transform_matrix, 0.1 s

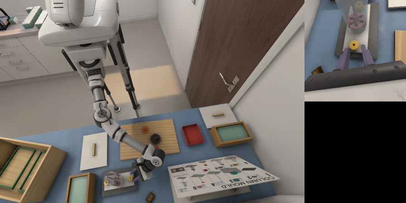R 883 172 41, 21 -68 -70, -96 -29 -1, 32. Base. Camera 984 314 932, -55 3 -83, 15 99 -5
matrix: 0.195 -0.958 0.208 0.883 -0.673 -0.285 -0.683 0.172 0.714 -0.007 -0.700 0.041; gripper: 0.032
base: 0.000 0.000 0.000

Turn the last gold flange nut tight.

matrix: 0.195 -0.959 0.208 0.881 -0.673 -0.285 -0.683 0.172 0.714 -0.006 -0.700 0.041
